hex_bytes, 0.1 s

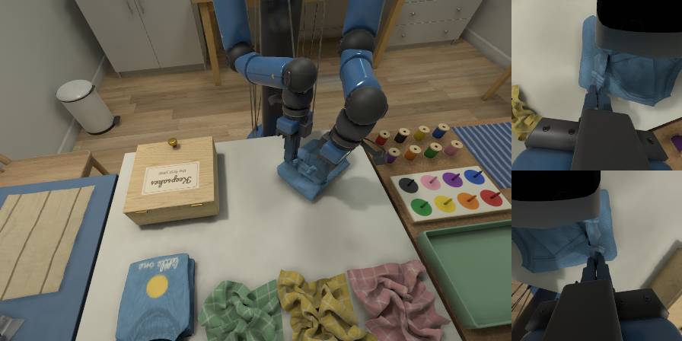R 82 532 441, -3 98 -21, -68 -18 -71, 7. L 160 532 367, -21 98 -5, 67 18 72, 6. Base. Camera 609, -3 81 58, 100 4 0

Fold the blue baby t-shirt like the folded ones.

8067747EB7867FF7F1ED27FA8867E987A81C81AF0C800800800
